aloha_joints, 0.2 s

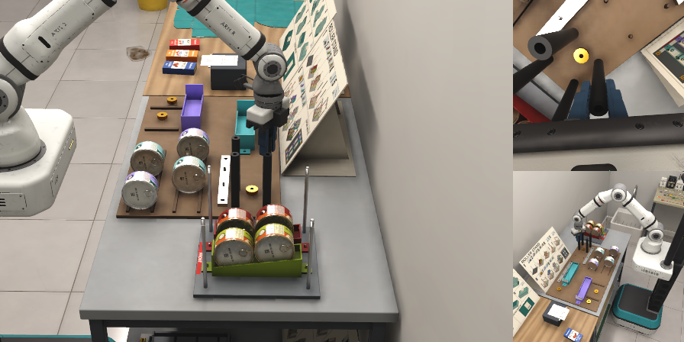R joints -9 44 91 0 45 45, 646 91 132, -1 0 -100, 58 81 -1, 19. Torso joints 610. Base. Camera 616 -1439 1044, 0 84 -54, 100 0 1
[-0.155, 0.770, 1.587, -0.001, 0.790, 0.781, 0.17, 0.610, 0.000, 0.000, 0.000]

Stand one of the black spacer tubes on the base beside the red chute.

[-0.153, 0.711, 1.573, -0.001, 0.863, 0.779, 0.10, 0.610, 0.000, 0.000, 0.000]
